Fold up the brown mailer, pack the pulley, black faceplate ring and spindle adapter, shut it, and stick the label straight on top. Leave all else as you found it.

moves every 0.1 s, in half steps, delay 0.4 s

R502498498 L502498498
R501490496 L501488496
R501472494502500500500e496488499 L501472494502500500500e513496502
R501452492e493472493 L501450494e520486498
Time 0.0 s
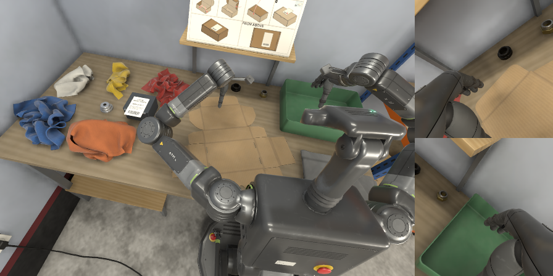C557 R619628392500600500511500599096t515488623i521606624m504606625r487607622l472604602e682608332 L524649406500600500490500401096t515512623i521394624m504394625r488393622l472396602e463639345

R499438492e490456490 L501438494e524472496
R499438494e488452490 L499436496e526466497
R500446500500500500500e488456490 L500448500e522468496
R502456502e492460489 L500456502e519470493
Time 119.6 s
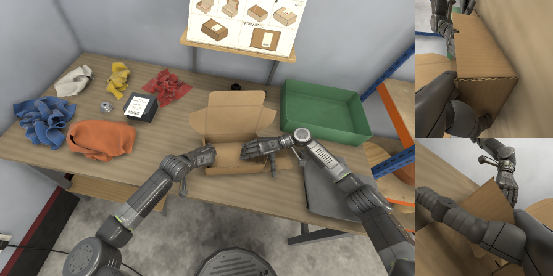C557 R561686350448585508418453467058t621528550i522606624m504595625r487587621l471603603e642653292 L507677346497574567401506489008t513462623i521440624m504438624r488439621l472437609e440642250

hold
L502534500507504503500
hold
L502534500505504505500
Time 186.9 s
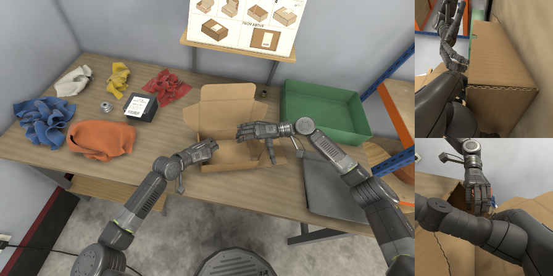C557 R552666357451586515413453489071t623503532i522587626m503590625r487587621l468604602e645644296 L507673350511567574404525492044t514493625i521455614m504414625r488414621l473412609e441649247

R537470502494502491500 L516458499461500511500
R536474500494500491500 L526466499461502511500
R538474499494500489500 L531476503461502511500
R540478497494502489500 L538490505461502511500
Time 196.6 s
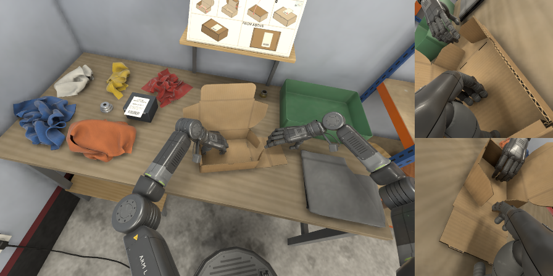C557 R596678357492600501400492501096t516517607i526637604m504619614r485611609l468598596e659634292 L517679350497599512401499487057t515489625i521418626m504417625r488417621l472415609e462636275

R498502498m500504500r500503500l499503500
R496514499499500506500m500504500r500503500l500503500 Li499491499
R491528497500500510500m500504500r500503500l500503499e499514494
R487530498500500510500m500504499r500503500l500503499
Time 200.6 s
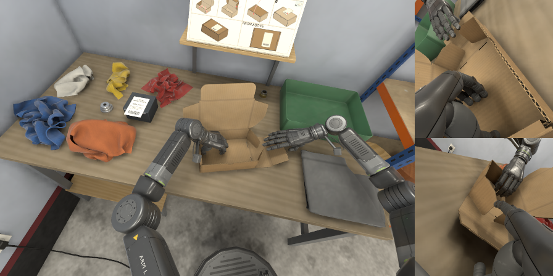C557 R596679355475597503404476488096t516517607i526642599m504653602r482645597l462622586e660638290 L517679350497599512401499487057t515489625i521418626m504417625r488417621l472415609e462636275

R463504497501500492500
R460502495501500494500
R460500495501500494500
R460500495501500494500r500500499
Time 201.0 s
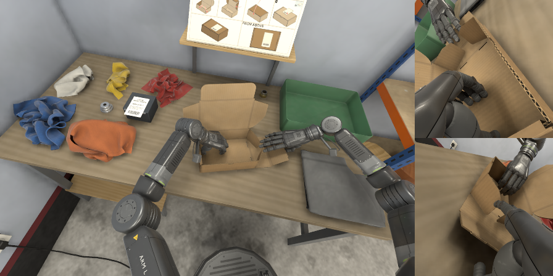C557 R592681355479598503403480488096t516517607i526642599m504653602r482645598l462622586e659638291 L517679350497599512401499487057t515489625i521418626m504417625r488417621l472415609e462636275

R464496494503498491500m502500501r500502496
R468494493503498491500i501500500m503498503r500503495
R468490493502500489500m503497504
R468488493501500486500i501501499m503497504r500502498 Li500492501
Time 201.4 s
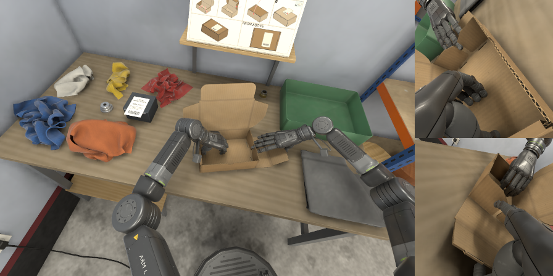C557 R586682354483599503402484489096t516517607i526641599m503654601r482645598l462622586e655639293 L517679350497599512401498487057t515489625i521417625m504417625r488417621l472415609e462636275

R468486493501498484500m501499501r500497504
R471484495501498482500i499502499m499501498r500497505
R473480495501500482500m498503497r499497505
R475476496503500481500i498501499m498502498r499496505e479470520
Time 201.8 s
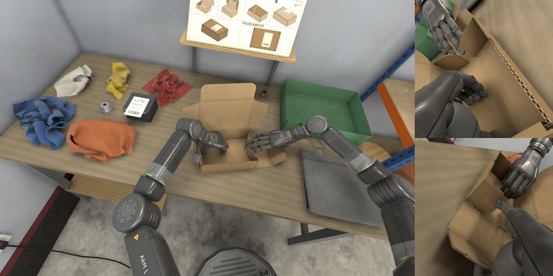C557 R580679354490599505401491489096t516517607i527641600m506652604r482646594l462622586e653637295 L518679350496599512401498487057t515489625i521418625m504417625r488417621l472415609e462636275

R477474496503500483500e479468518
R477472496503500485500
R477470496502500489500
R475468494503498493500
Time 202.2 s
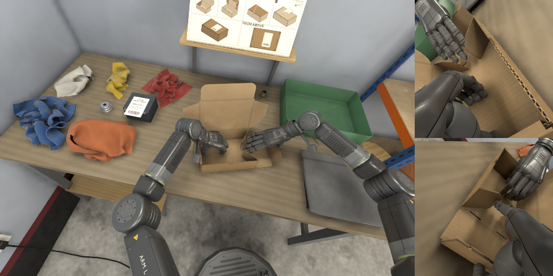C557 R576676353502600505401503488096t516516607i526641600m505654602r482643600l462622586e648633299 L517679350497599512401499487057t515489625i521418625m504417625r488417621l472415609e462636275

R473466495506498497500i504504496m500502497r501506493
R471464495506500501500i505503496
R467466496505500505500i504503496m500501498r501505493
R464466494506500509500i500499501m500499501r500501498
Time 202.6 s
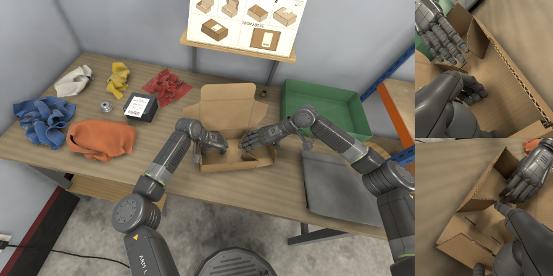C557 R572671353512599507401512488096t516516607i524641600m505654602r482640603l462622586e645628302 L517679350497599512401499487057t515489625i521417625m504417625r488417621l472415609e462636275

R464470494504498513500i498498503r499500501
R464474494503498518500
R463478497502500522500
R462480495500500524500i499500499r500499500
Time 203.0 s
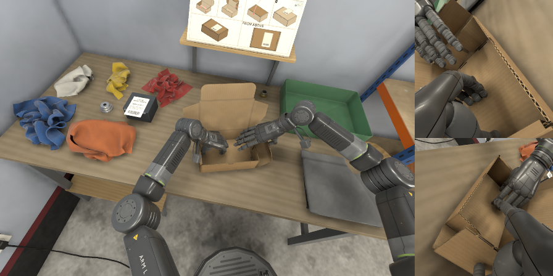C557 R566665352510599511401512488096t516516607i529644596m505655600r483646596l462622586e642625303 L517679350497599512401499487057t515489625i521417625m504417625r488417621l472415609e462636275

R462482495498500523500i500501498r500501498
R462488495498500521500i500502497r500503497
R462490495499500516500i500504496
R462496495499500514500e488508502
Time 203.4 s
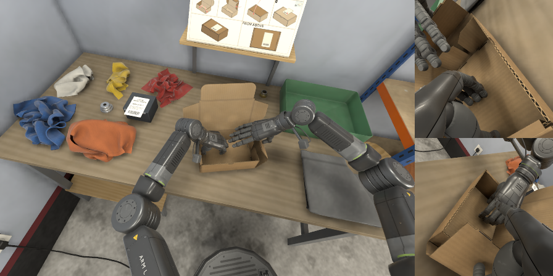C557 R558660351498599513401499488096t516516607i527642599m505654602r482646597l462622586e641626303 L517679350497599512401499487057t515489625i521417625m504417625r488417621l472415609e462636275

R471496497500500510500r500499501
R486498499i500499501r500498503
Ri500497503
hold
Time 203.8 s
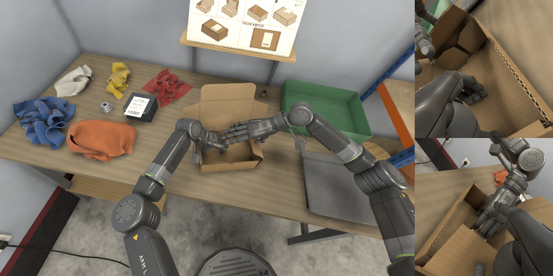C557 R551657350486598512402487488096t516516607i526642600m505654602r482647596l462622586e639629303 L517679350497599512401499487057t515489625i521417625m504417625r488417621l472415609e462636275

Rr500501499 Li500493500
Rr500502498
hold
R502500500r500501498
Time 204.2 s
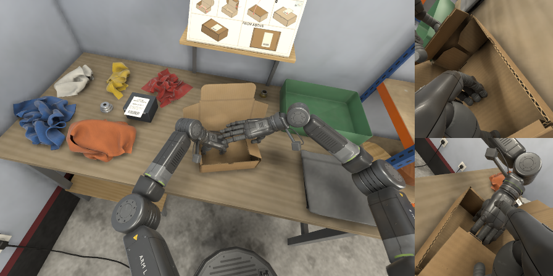C557 R547657350481598512402483488096t516517607i526641599m505654602r482646597l462622586e638630303 L517679350497599512401499487057t515489625i521417626m504417625r488417621l472415609e462636275

R504502499r500502498
Rr500502497
hold
Rr500499501
Rr500497503
R504498499 Li500494500
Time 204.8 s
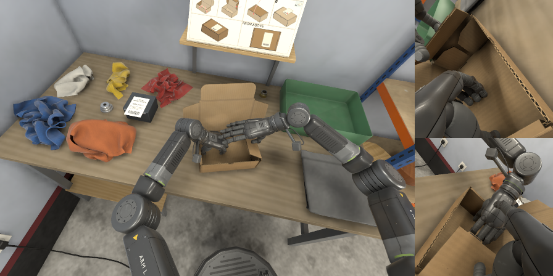C557 R547657350481598512402483488096t516517607i526641599m505654602r482647596l462622586e638630303 L517679350497599512401499487057t515489625i521417625m504417625r488417621l472415609e462636275

R521488502500500498500
R541476505
R556468506501500496500
R564466507
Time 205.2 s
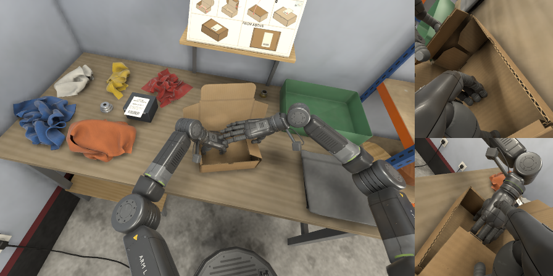C557 R547657350481598512402483488096t516517607i526641599m505654602r482645597l462622586e638630303 L517679350497599512401499487057t515489625i521417625m504417625r488417621l472415609e462636275

R573464509
R583458511500500498500
R589454510499500494500
R585456509501500492500e536468487
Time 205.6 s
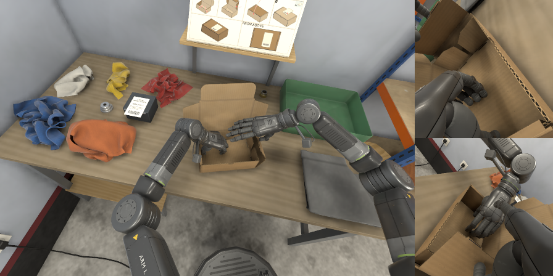C557 R555653351484598513402485488096t516517607i526641599m505654602r482645597l462622586e642628302 L517679350497599512401499487057t515489625i521417625m504417625r488417621l472415609e462636275

R554472505e525476491 Li500494501
R523486502
hold
hold
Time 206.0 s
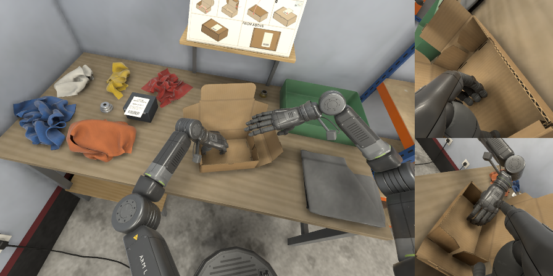C557 R572645353486598512402487488096t516517607i526641599m505654602r482645597l462622586e650624300 L517679350497599512401499487057t515489625i521417625m504417625r488417621l472415609e462636275

hold
hold
hold
Rt501499504i499496505m500497503
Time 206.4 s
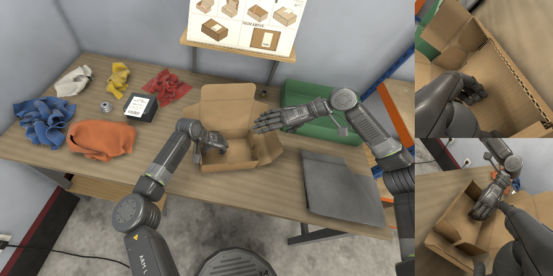C557 R577642353487598513401489488096t516517607i526641599m505654602r482645597l462622586e654621299 L518679350497599512401499487057t515489625i521418626m504417625r488417621l472415609e462636275

Rt503491512i497488512m500489510r501495506l501499502 Li500493500
Rt500481517i496473521m499476518r503483515l504495506
Rt496475512i496471519m499466517r504476518l506492509
Rt497480503i497480512m500466514r504471517l508485513
Rt498489498i498488506m500477507l506489509
Rt502495499m500488503r502486506
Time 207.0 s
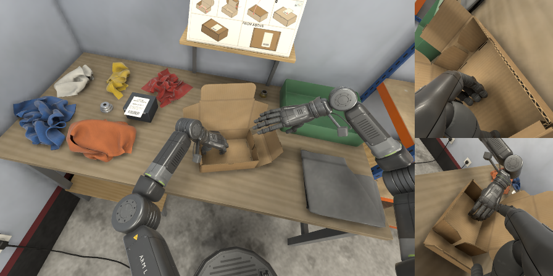C557 R577642353488598513401489488096t518512615i525634607m505647608r483642600l462622587e654621299 L518679350497599512401499487057t515489625i521418626m504417625r488417621l472415609e462636275

Rt500498499l502495503
Rl501497502 Li500493500
R510500500498500500500t499505501i500490501m500494500r500493500l501494504
R527500503495500505500t500510502i500485502m500488500r500488500l500491505
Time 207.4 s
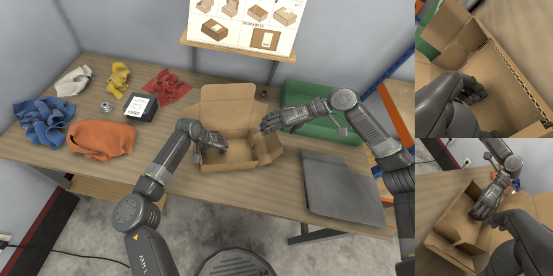C557 R577642353488598513401489488096t515489623i521608623m504610625r487612620l471608600e654621299 L518679350497599512401499487057t515489625i521418626m504417625r488417621l472415609e462636275

R541502505491500508500t500515502i500485501m500488500r500489500
R546502506490498510500t500514501i500488500m500488500r500488500l500492504
R545504504491498508500t500511500i500497500m500488500r500488500l501490503
R546504506493498507500t500507499i500496500m500495500r500495500l501491503
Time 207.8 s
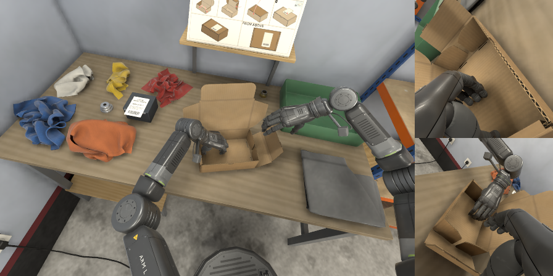C557 R578642353487598512401489488096t515490623i521600625m504604625r488604622l472603603e654621299 L517679350497599512401499487057t515489625i521417625m504417625r488417621l472415609e462636275

R543508504493500505500t500502500m500495500r500495500l500497501
R541514505495500505500t500501500i500499500m500499500l500498500
R537520503t500511500i500494500m500495500
R533526504t500502500i500499500m500499500
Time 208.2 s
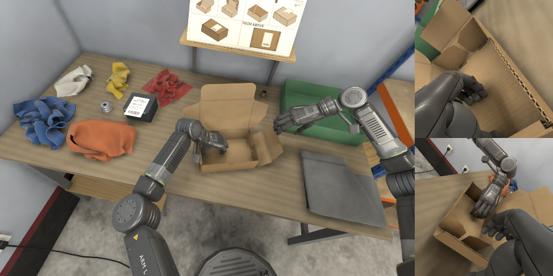C557 R587643355481598506402482488067t515506625i521587626m504588625r488588622l473590609e657623297 L517679350497599512401499487057t515489625i521418625m504417625r488417621l472415609e462636275

R525530502t500511499i500494499m500496499
R516532501t500495500i500502500m500501500
R508532501
R502534500e503508495
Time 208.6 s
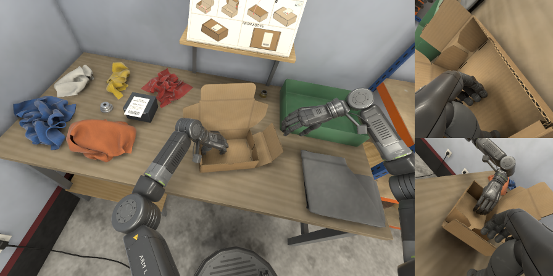C557 R595646356478598503403479488056t515513625i521583626m504584625r488585622l473587609e659625295 L518679350497599512401499487057t515489625i521418625m504417625r488417621l472415609e462636275

R498534498
R496534499
R496528499
hold
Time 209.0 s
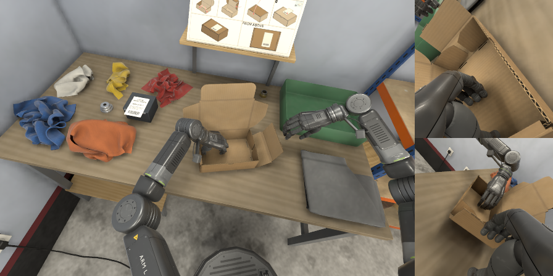C557 R598653356478598503403479488059t515511625i521584626m504584625r488585622l473587609e661627293 L517679350497599512401499487057t515489625i521418625m504417625r488417621l472415609e462636275

hold
hold
hold
hold
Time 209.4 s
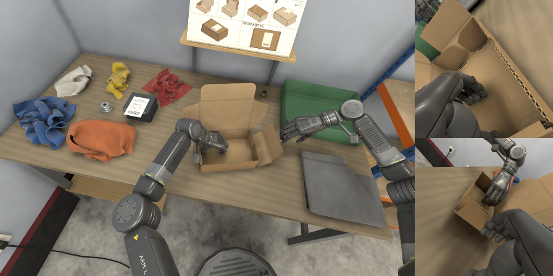C557 R597659356479598503403479488060t515509625i521584626m504585625r488585622l473587609e661630292 L518679350497599512401498487057t515489625i521418625m504417625r488417621l472415609e462636275

hold
hold
R498498498
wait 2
Li501493500
R498498498
R479494498
R460490495
R446486493 Li500493501
R444486492
R446486491
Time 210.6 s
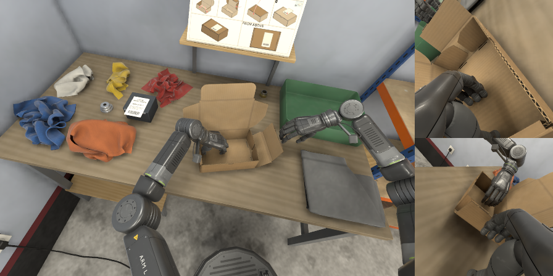C557 R597659356479598503403479488060t515509625i521584626m504585625r488585622l473587609e661630292 L517679350497599512401499487057t515489625i521418625m504417625r488417621l472415609e462636275

R448486491
R446486493e478492516
R446488493
R444492494
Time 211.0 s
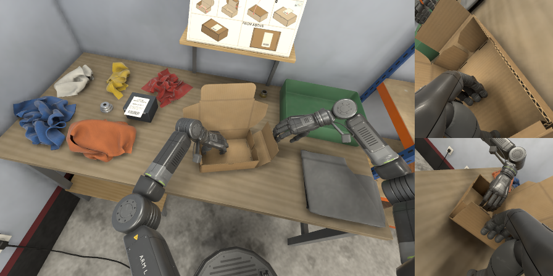C557 R588657355479598503403479488060t515509625i521584626m504585625r488585622l473587609e658630294 L518679350497599512401499487057t515489625i521418625m504417625r488417621l472415609e462636275

R446494493
R446496493501500496500 Li500493500
R448496495505500493500
R449498497506500491500
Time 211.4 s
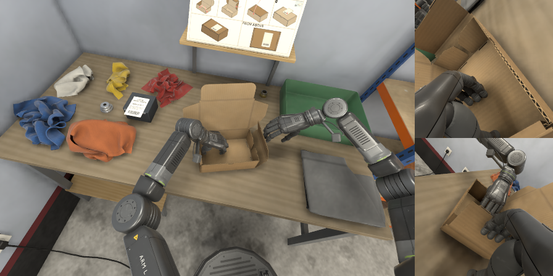C557 R577655353479598503403479488060t515509625i521584626m504585625r488585622l473587609e654629297 L518679350497599512401499487057t515489625i521418626m504417625r488417621l472415609e462636275

R451498499508502488500i501501500
R453502500510502486500i501502500
R455508500512502486500 Li500493500
R464520500514500485500e475488511
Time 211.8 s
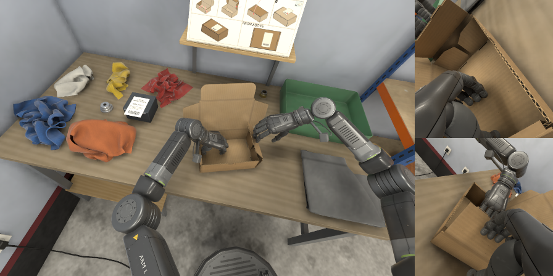C557 R567654352481598504402482488060t515509625i521583626m504585625r488585622l473587609e648629300 L517679350497599512401499487057t515489625i521418626m504417625r488417621l472415609e462636275

R474532501516500487500
R482540501516500487500i500503500
R488544502516500487500
R497546505516500487500
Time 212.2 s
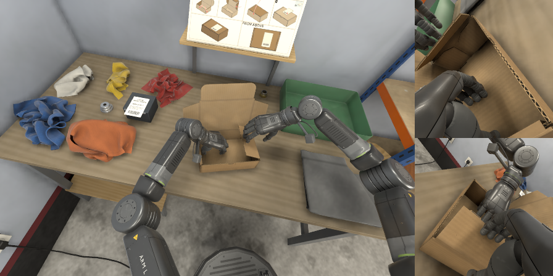C557 R559654352489599509401490488060t515509625i521583626m504585625r488585622l473587609e641626303 L517679350497599512401499487057t515489625i521418626m504417625r488417621l472415609e462636275

R503542504516500487500i499501499
R505528503511500492500
Li500494500
hold
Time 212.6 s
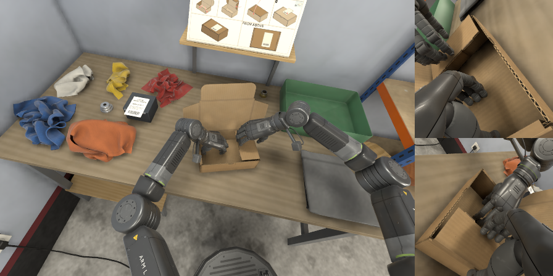C557 R553662353499598521401502488061t515509625i522585626m504585625r488585622l473587609e638626304 L517679350497599512401499487057t515489625i521417625m504417625r488417621l472415609e462636275

Ri500499501
hold
R500500500t500504500i500493501m500495500r500495500l500494500
R499502504i500495500
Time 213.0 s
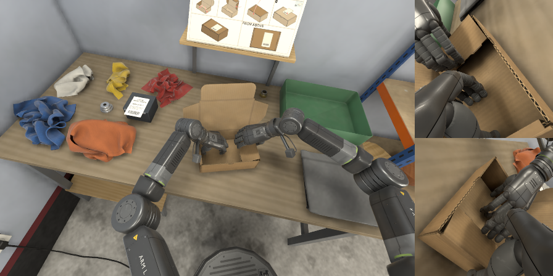C557 R554668354505596528401508488062t515509625i521586625m504585625r488585622l473587609e638628304 L517679350497599512401499487057t515489625i521417625m504417625r488417621l472415609e462636275

R499506504i500495500m500495500r500495500l500495500
R501508504502500498500t500499500i500495500m500495500r500495500l500495500 Li500495501
R502510502i500495500m500495500r500495500l500494500
R502510500501500496500i500495500m500495500r500495500
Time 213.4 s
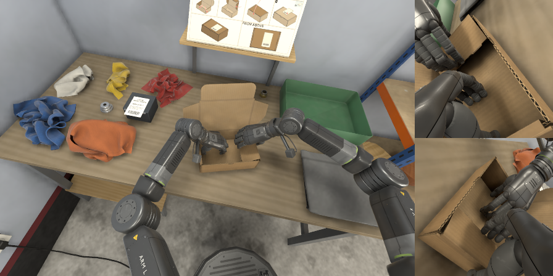C557 R554668354504596528401508488060t515509625i521585626m504584625r488584622l473585609e638628304 L517679350497599512401499487057t515489625i521417625m504417625r488417621l472415609e462636275

R504510499i500495500m500495500r500495500l500495500
R504510501i501500500m500495500r499495500l500495500
R506512501i500499500m500499500r499495500l500497500
R508512501t500508499i500496499m500498499r500497500
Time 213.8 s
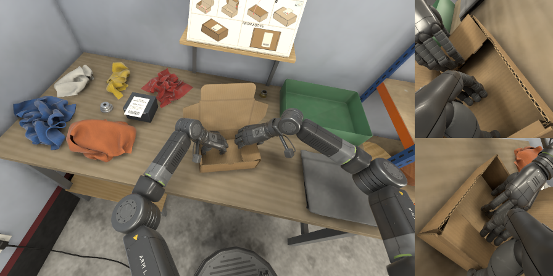C557 R554669355505596529401509488053t515510625i521579626m504577625r488577622l473578609e638628304 L517679350497599512401499487057t515489625i521417626m504417625r488417621l472415609e462636275

R508514501
R508514501498500502500t500508499i500495499m500497499r500498500l500499500
R510514500499500504500t500506500i500494500m500496500r500497500l500497500 Li501495500
R510512500m500496500r500496500l500496500
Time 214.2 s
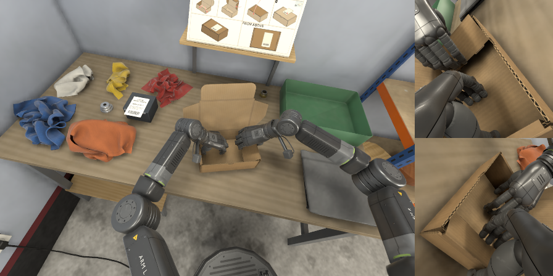C557 R554671355506596529401510488050t515510625i521576625m504573626r487571622l473572609e638629304 L517679350497599512401499487057t515489625i521417626m504417625r488417621l472415609e462636275

R510512500t500504500i500495500m500496500r500496500l500496500
R508510501t500504500i500494500m500496500r500496500l500496500 Li500495500
R508510501t500504500m500496500r500496500l500496500
R510512500500500502500i500495500
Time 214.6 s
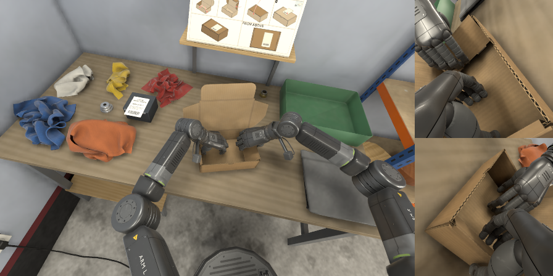C557 R555674355506596528401509488040t515518624i521574625m504572625r488569622l473571609e639631303 L517679350497599512401499487057t515489625i521418626m504417625r488417621l472415609e462636275

R511512502499500504500t500502499i500496499
R513512502499500506500
R511512502497500509500r500499499
R513510502498502513500e519510491
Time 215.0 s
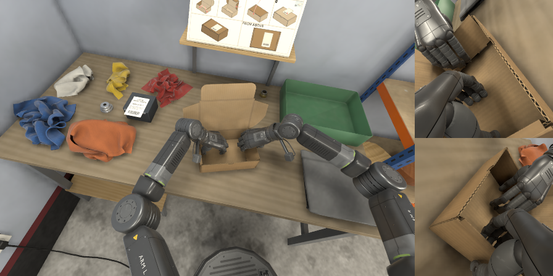C557 R557676355504596529401508488030t515523624i521569625m504567625r488564622l472566609e640632302 L517679350497599512401499487057t515489625i521417625m504417625r488417621l472415609e462636275

R513508502497502515500t500502500i500497500m500498500
R512506500497500515500t500505499i500494499m500495499r500499500l500498500 Li500496500
R510504500497500515500t500506499i500493499r500499500 Li501498500
R508502501498500513500t500507499i500493499m500494499l500497500
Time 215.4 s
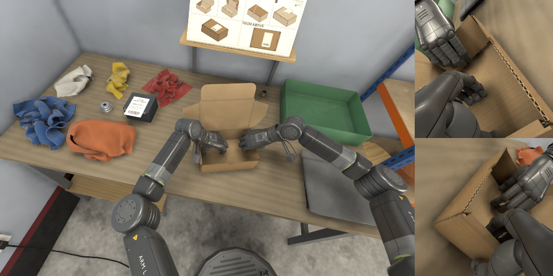C557 R557677355499596528401503487027t516525623i521567625m504566625r487563622l472564609e642634301 L517679350497599512401499487057t515489625i521417625m504417625r488417621l472415609e462636275

R508500501498500511500t500507499i500492499r500498500 Li501500501
R506500501499500506500t501507498i500491498m500493498l500498500
Rt501509498i500490498m501492498r500497499l500497500 Li501501501
Rt501510498i499489497m501491498r501496499 Li501501501
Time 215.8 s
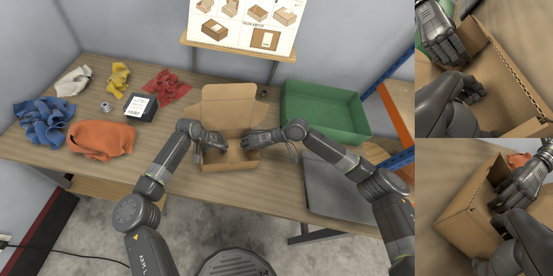C557 R558678355489596526401493487022t516528623i521565625m504565625r487563621l472563609e646636299 L518679350497599512401499487058t515489625i521415625m504417625r488417621l472415609e462636275

Rt501511497l500499500 Li501502501
Rt501513497i499489497m500491497l501499500
Rt502515496i500488497m500491497r500497499
Rt502516495i500488496m500491496 Li501502500
